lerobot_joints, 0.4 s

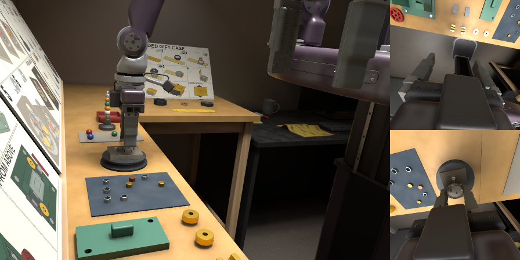R joints 6 51 23 88 1 19 -7, 463 -228 63, 0 1 -100, 0 -100 -1, 40. L joints 4 5 19 120 0 36 -4, 357 209 287, 0 0 -100, 0 -100 0, 94. Torso joints 877. Base. Camera 600 475 304, -39 -88 -28, -92 37 10
{"right_j1.pos": 5.8, "right_j2.pos": 50.6, "right_j3.pos": 23.0, "right_j4.pos": 87.9, "right_j5.pos": 1.4, "right_j6.pos": 18.6, "right_j7.pos": -7.1, "right_grip.pos": 43, "left_j1.pos": 4.1, "left_j2.pos": 4.8, "left_j3.pos": 18.8, "left_j4.pos": 120.4, "left_j5.pos": 0.1, "left_j6.pos": 35.9, "left_j7.pos": -4.1, "left_grip.pos": 100, "t1.pos": 877.4, "forward.pos": 0.0, "left.pos": 0.0, "turn_left.pos": 0.0}

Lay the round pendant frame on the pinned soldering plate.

{"right_j1.pos": 5.8, "right_j2.pos": 51.1, "right_j3.pos": 23.1, "right_j4.pos": 87.6, "right_j5.pos": 0.4, "right_j6.pos": 18.1, "right_j7.pos": -6.5, "right_grip.pos": 40, "left_j1.pos": 4.0, "left_j2.pos": 4.9, "left_j3.pos": 18.8, "left_j4.pos": 120.4, "left_j5.pos": 0.0, "left_j6.pos": 35.9, "left_j7.pos": -4.1, "left_grip.pos": 100, "t1.pos": 877.4, "forward.pos": 0.2, "left.pos": 0.1, "turn_left.pos": 0.0}
